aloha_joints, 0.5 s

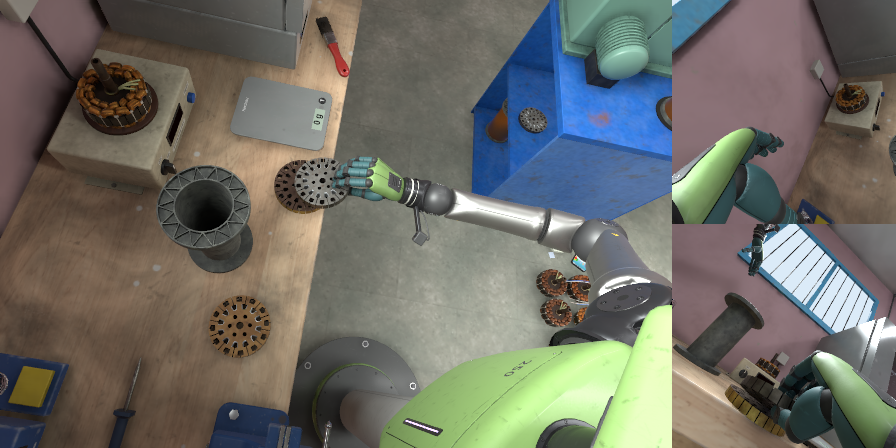R joints 14 50 -45 99 -159 -27 -157, 522 -133 41, 61 65 -45, 30 34 89, 10, tips 16 33 123, 19 59 125, 4 58 125, -12 56 121, -28 56 109. L joints -16 127 41 91 106 -76 36, 521 381 478, 0 0 -100, -98 -19 0, 96, tips 15 12 123, 21 -106 124, 4 -106 125, -13 -107 122, -28 -104 102. Camera 259 174 823, 23 -30 -93, -55 -82 13
[-0.281, 2.215, 0.717, 1.593, 1.849, -1.329, 0.625, 1.00, 0.015, 0.012, 0.123, 0.021, -0.106, 0.124, 0.004, -0.106, 0.125, -0.013, -0.107, 0.122, -0.028, -0.104, 0.102, 0.246, 0.866, -0.791, 1.730, -2.773, -0.469, -2.734, 0.11, 0.016, 0.033, 0.123, 0.019, 0.059, 0.125, 0.004, 0.058, 0.125, -0.012, 0.056, 0.121, -0.028, 0.056, 0.109]

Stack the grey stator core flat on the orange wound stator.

[-0.280, 2.214, 0.717, 1.594, 1.849, -1.329, 0.625, 1.00, 0.015, 0.012, 0.123, 0.021, -0.106, 0.124, 0.004, -0.106, 0.125, -0.013, -0.107, 0.122, -0.028, -0.104, 0.102, 0.614, 1.041, -1.023, 1.982, -2.700, 0.031, -2.544, 0.00, 0.020, 0.071, 0.103, 0.020, 0.036, 0.115, 0.005, 0.046, 0.119, -0.012, 0.052, 0.119, -0.028, 0.056, 0.109]
